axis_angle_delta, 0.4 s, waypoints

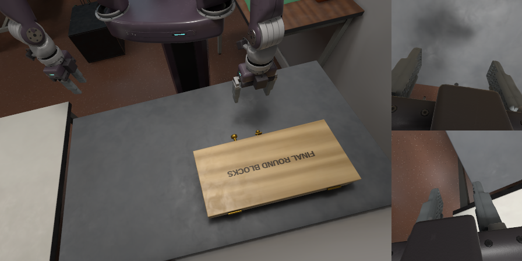R 312 -307 951, 0 0 -100, 100 6 0, 44. L 318 324 949, 0 0 -100, 33 -94 0, 94. Base. Camera 732 252 1475, -45 -15 -88, -13 99 -10

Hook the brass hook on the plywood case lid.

done
